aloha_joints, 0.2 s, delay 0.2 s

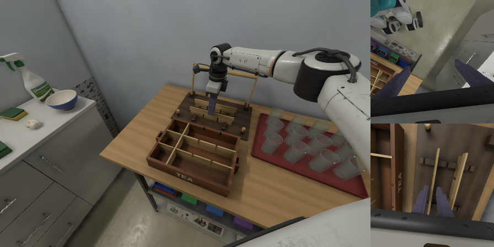R joints 90 29 -103 49 -82 80 -31, 617 -300 68, 0 0 -100, 77 -64 0, 23. L joints -5 124 28 115 -51 92 -144, 337 330 322, 0 0 -100, 0 100 0, 128. Torso joints 372. Base. Head -17 46. Camera 147 -24 522, 67 -21 -72, -30 -96 0
[-0.094, 2.169, 0.484, 1.999, -0.883, 1.610, -2.519, 1.00, 1.576, 0.514, -1.799, 0.859, -1.423, 1.404, -0.547, 0.18, 0.372, 0.000, 0.000, 0.000, -0.300, 0.798]

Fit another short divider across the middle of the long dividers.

[-0.093, 2.169, 0.484, 1.999, -0.883, 1.610, -2.519, 1.00, 1.547, 0.510, -1.802, 0.851, -1.430, 1.375, -0.549, 0.18, 0.372, 0.000, 0.000, 0.000, -0.297, 0.798]
